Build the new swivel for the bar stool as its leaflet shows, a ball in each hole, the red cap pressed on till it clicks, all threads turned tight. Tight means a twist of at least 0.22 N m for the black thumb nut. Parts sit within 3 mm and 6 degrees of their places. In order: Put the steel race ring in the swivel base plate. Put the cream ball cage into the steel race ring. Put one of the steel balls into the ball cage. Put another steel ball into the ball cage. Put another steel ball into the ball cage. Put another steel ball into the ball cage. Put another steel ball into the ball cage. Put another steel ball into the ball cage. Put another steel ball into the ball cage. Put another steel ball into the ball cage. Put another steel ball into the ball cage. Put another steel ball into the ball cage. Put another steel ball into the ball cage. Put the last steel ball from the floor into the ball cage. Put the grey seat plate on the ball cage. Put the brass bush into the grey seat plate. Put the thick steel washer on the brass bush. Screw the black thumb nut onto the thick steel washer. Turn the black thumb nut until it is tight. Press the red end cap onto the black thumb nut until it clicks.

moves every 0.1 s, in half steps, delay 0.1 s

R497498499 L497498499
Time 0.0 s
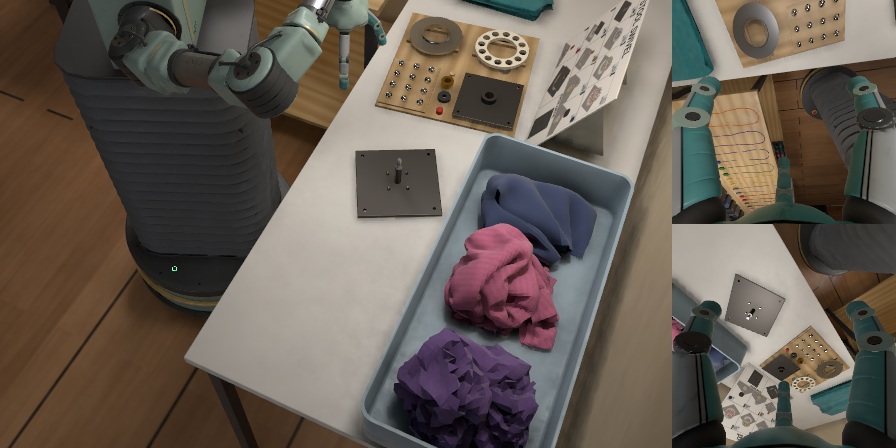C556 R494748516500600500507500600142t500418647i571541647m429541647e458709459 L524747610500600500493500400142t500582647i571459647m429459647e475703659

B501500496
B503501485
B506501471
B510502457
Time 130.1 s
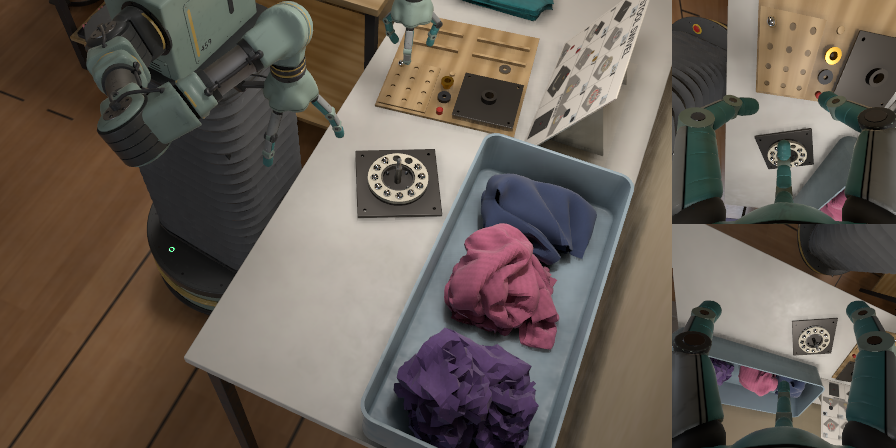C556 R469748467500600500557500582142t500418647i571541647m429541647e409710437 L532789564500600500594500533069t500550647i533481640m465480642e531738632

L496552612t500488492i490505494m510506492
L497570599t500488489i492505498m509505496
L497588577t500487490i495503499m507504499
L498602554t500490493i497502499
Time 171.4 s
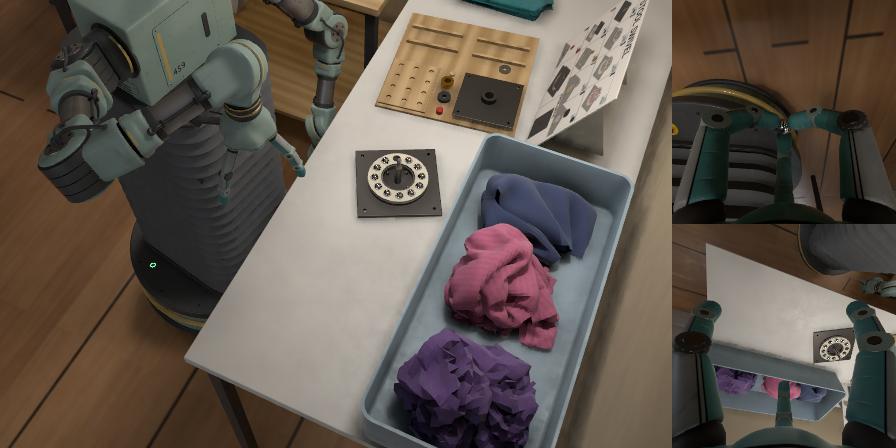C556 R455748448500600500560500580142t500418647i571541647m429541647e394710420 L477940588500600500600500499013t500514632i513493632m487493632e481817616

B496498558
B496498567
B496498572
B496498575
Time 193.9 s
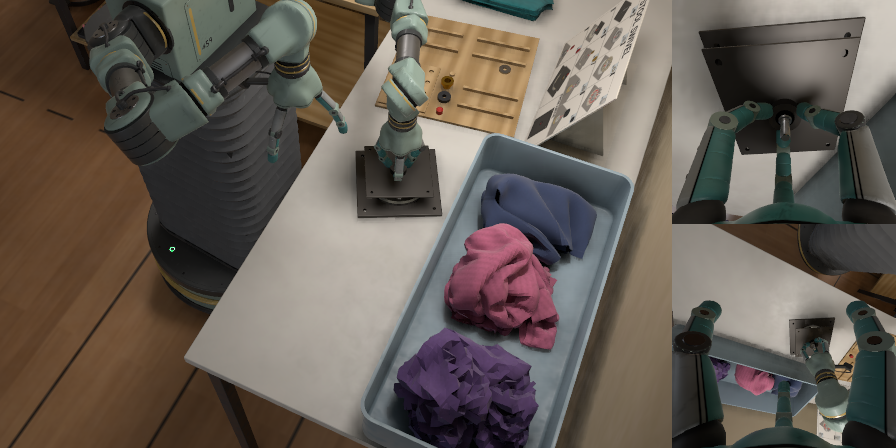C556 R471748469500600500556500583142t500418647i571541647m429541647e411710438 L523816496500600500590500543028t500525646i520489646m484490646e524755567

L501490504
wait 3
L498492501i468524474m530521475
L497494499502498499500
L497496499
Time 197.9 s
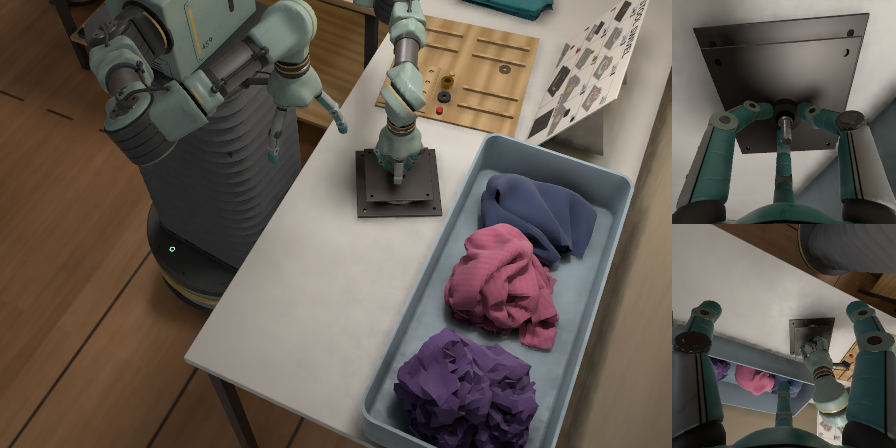C556 R471748469500600500555500583142t500418647i571541647m429541647e411710438 L522818495501600501590499543028t500525646i520489646m484490646e523755566

L499496503t501475487i472519481m524517483
Lt500490496i489509495m510507495
Lt500501500i501500500m499500500
Lt500502500i502499500m498499500
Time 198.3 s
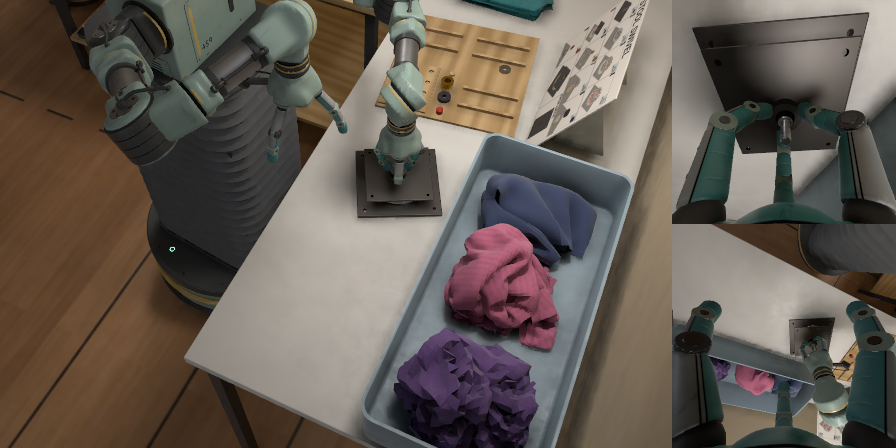C556 R471748469500600500555500583142t500418647i571541647m429541647e411710438 L522818495501600501590499543030t500526647i520488647m482490646e523756566

Lt500503500i503499500m498498500
L499498503t500503500i503498500m497498500
Lt500505500i505497500m493496500
Lt500502500
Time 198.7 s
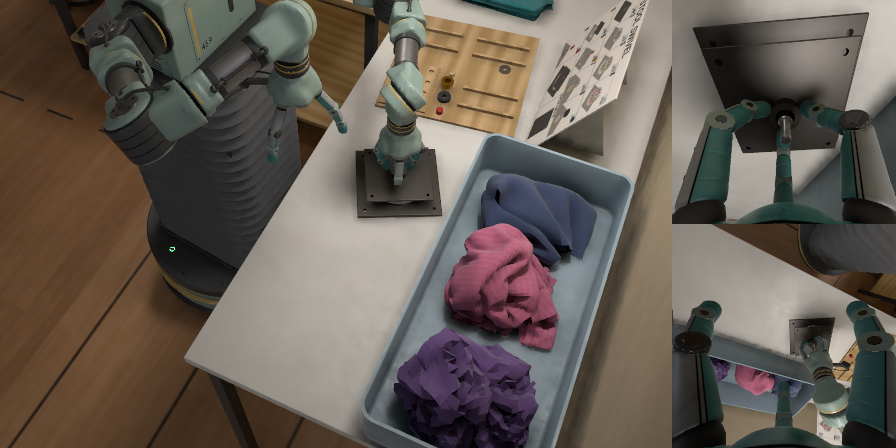C556 R471748469500600500555500583142t500418647i571541647m429541647e411710438 L523818495501600501590499543039t500530647i524486647m479487646e523755566

hold
Lt500499500i501499500
hold
L499498506m499500500
L500496507498500501500
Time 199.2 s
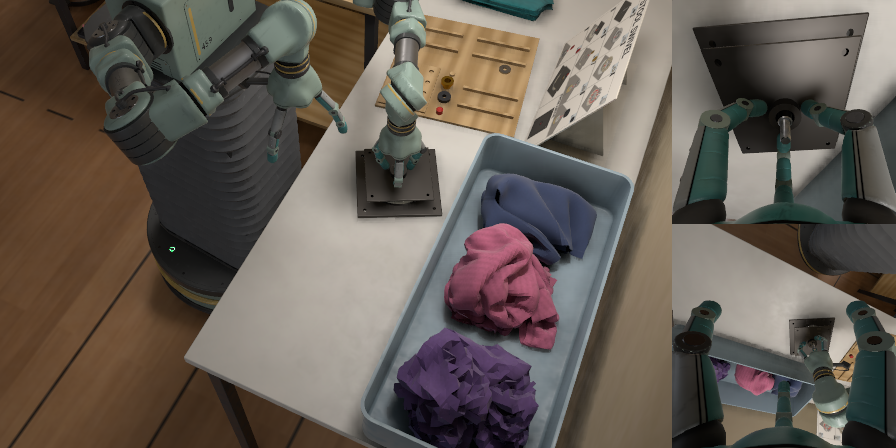C556 R471748469500600500555500583142t500418647i571541647m429541647e411710438 L522818495501600501590499543045t500531647i527485647m474485646e523756566

L500482507
L499462506
L499434503
L502416506
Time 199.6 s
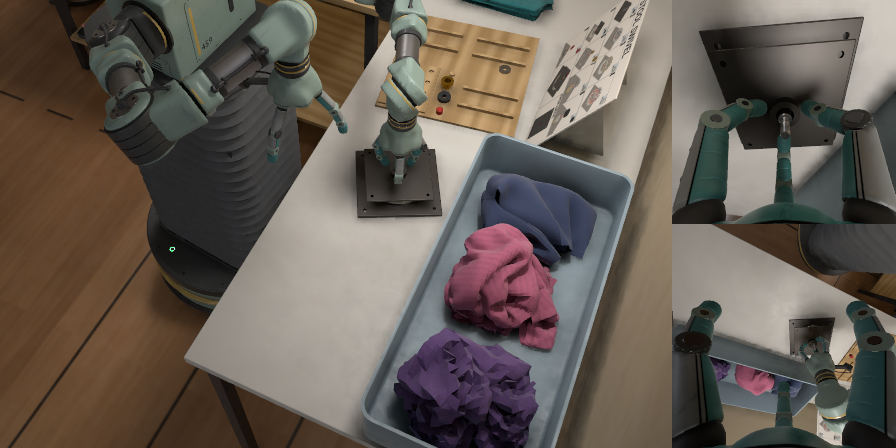C556 R471748469500600500555500583142t500418647i571541647m429541647e411710438 L523813496500600500590500543045t500531647i527485647m474485646e524752567

L511418527500496500500
L521434551500490500500
L538464583500484500500
L551488606500482500500
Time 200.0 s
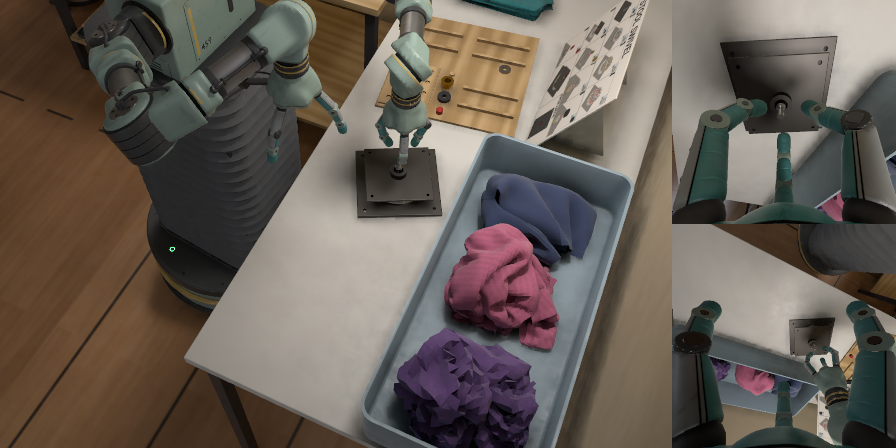C556 R471748469500600500555500583142t500418647i571541647m429541647e411710438 L526801503501600500588499547045t500531647i527484647m474485646e527745574

L558506620501480502500
L557514623501480502500
L557518623500478500500
L557520623500478500500
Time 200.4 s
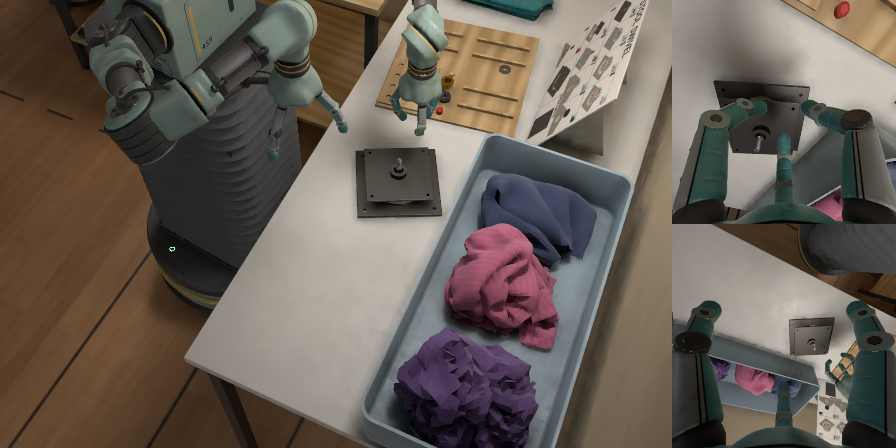C556 R471748469500600500555500583142t500418647i571541647m429541647e411710438 L536803524500600500582500558045t500531647i527484647m474485646e533747594

L557520623500478500500
L556520621500480500500
L558520620500480500500
L558520620500480500500
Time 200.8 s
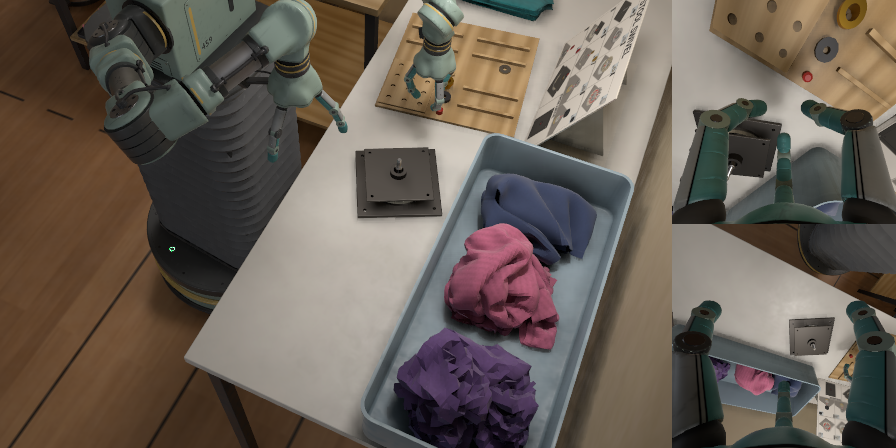C556 R471748469500600500555500583142t500418647i571541647m429541647e411710438 L547807545500600499574500568045t500531647i527484647m474485646e534749615

L555524620503478501500
L553530616502478499500
L544540596502482499500
L532548572500486500500
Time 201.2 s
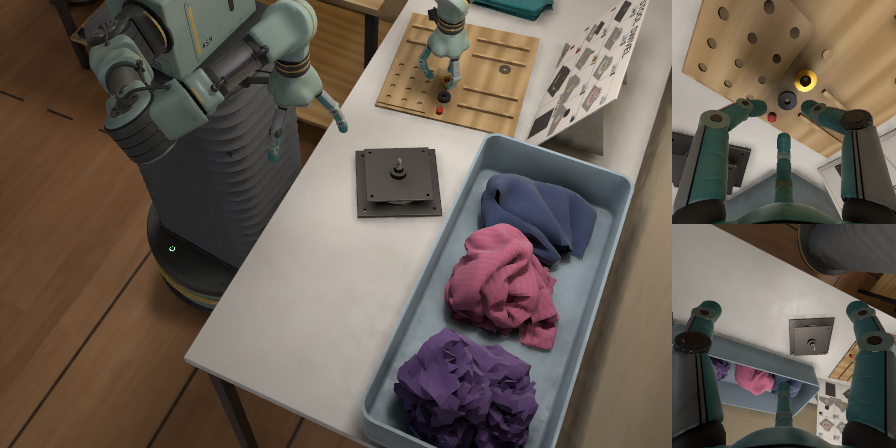C556 R471748469500600500555500583142t500418647i571541647m429541647e411710438 L556813565500600500564500577045t500531647i527484647m474485646e531751631

L518546541
L508538519
L501522504
hold
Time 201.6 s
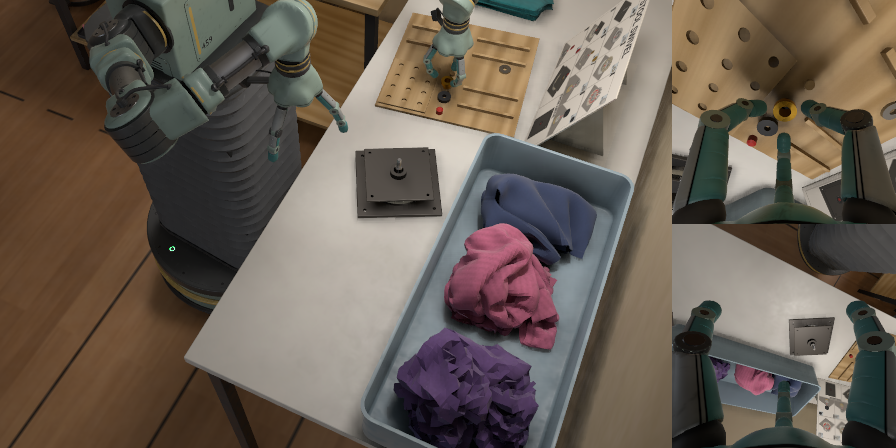C556 R471748469500600500556500583142t500418647i571541647m429541647e411710438 L559820571500600500562500579045t500531647i527484647m474485646e529755635

hold
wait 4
L496498498
hold
hold
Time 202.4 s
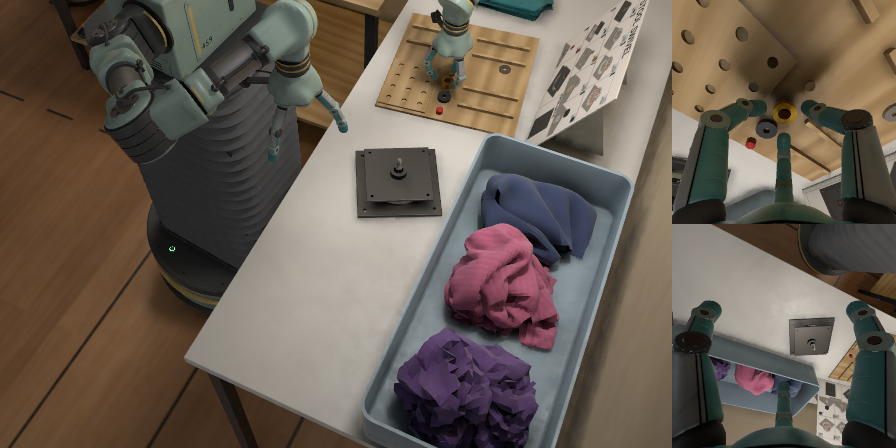C556 R471748469500600500555500583142t500418647i571541647m429541647e411710438 L559820570500600500562500579045t500531647i527484647m474485646e529755635

L497496499
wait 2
L500506500
L500514500
L500518500
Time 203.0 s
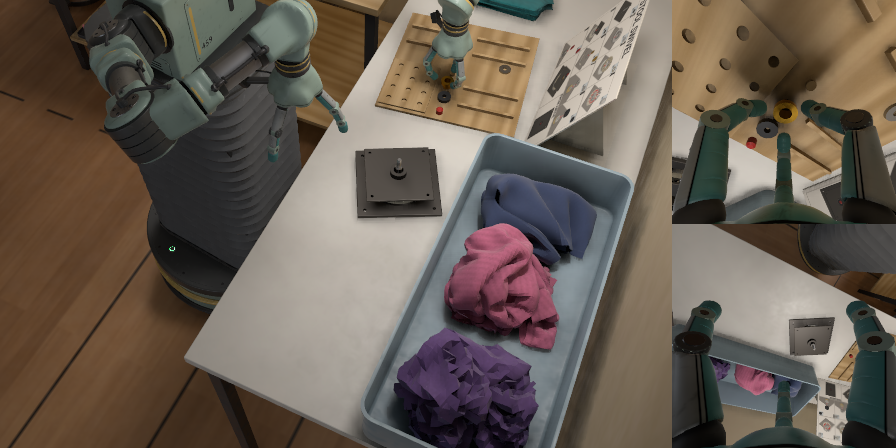C556 R471748469500600500555500583142t500418647i571541647m429541647e411710438 L559821570500600500562500579045t500531647i527484647m474485646e529756634

L497514499
L497508499
hold
hold
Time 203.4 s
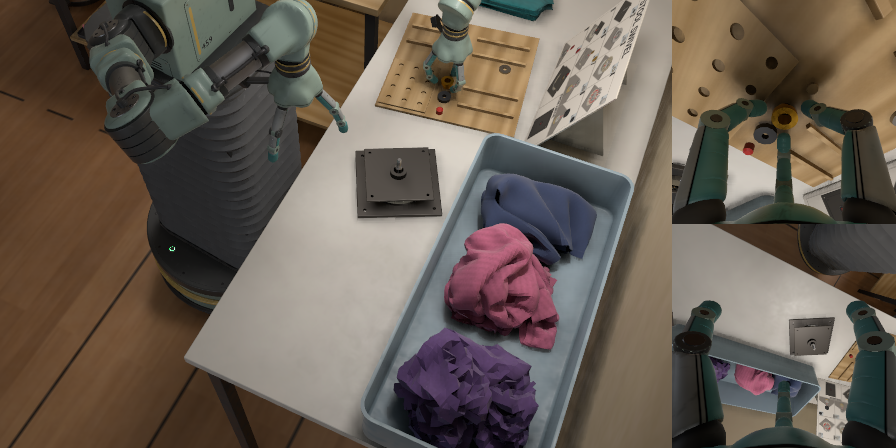C556 R471748469500600500555500583142t500418647i571541647m429541647e411710438 L559824570500600500562500579045t500531647i527484647m474485646e529757634

hold
Lt500495500i496502500m503502500
Li495503500m504502500
Lt500495500m504502500
Lt500495500i495503500m504502500
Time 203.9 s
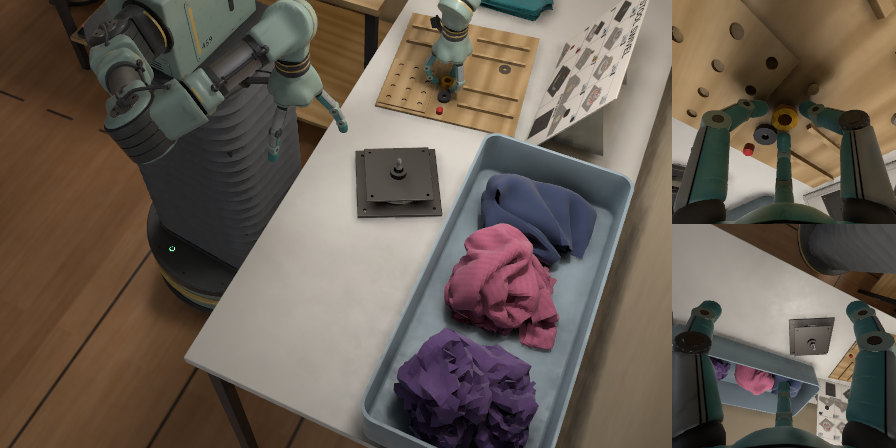C556 R471748469500600500555500583142t500418647i571541647m429541647e411710438 L559824570500600500562500579038t500527647i523486647m476486646e529757634

Lt500495500i495503500m504502500
Lt500495500i495503500m504502500
Lt500495500i495503500m504503500
Lt500500499i499501499m504503500
